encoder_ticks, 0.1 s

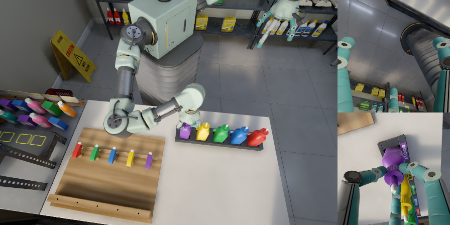R joints 69 53 -66 123 -143 129 120, 408 -253 159, 0 0 -100, 16 99 0, 30, tips 0 -23 146, 24 6 145, -16 16 145. L joints 127 38 -99 98 -104 125 -74, 452 200 415, 0 0 -100, 0 -100 0, 142, tips 0 82 147, 71 -41 147, -71 -41 147. Torso joints 455. Base. Camera 581 -548 879, -34 34 -88, 72 69 -1
2838,2649,1301,3452,424,3520,3414,30,0,-23,146,24,6,145,-16,16,145,3488,2486,925,3158,866,3472,1203,142,0,82,147,71,-41,147,-71,-41,147,455,0,0,2048

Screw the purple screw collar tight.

2840,2650,1303,3454,424,3523,3418,34,0,-25,146,26,7,145,-18,17,145,3488,2486,926,3158,866,3472,1204,142,0,82,147,71,-41,147,-71,-41,147,455,0,0,2048
